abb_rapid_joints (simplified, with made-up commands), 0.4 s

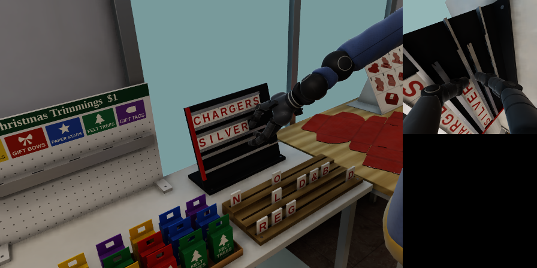R joints 74 67 -110 125 -8 -49 -43, 731 -297 151, 75 13 -65, -60 54 -59, 31, tips 0 -13 177, 15 19 178, -15 62 178. Torso joints 846. Camera 78 490 627, 69 -58 -43, -67 -74 -9
MoveAbsJ [74.2,66.8,-109.9,125.5,-7.9,-49.0,-42.7], v10, fine, tool0;
g_MoveTo 31.0;
Set_thumb [0.0,-12.8,176.7];
Set_index [15.2,18.9,178.0];
Set_middle [-15.2,62.4,178.3];
Set_torso [846.2];

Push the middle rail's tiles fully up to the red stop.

MoveAbsJ [76.2,68.4,-108.3,131.1,-20.4,-50.5,-30.9], v150, fine, tool0;
g_MoveTo 29.2;
Set_thumb [0.0,-11.6,176.7];
Set_index [15.2,19.5,178.0];
Set_middle [-15.2,62.1,178.4];
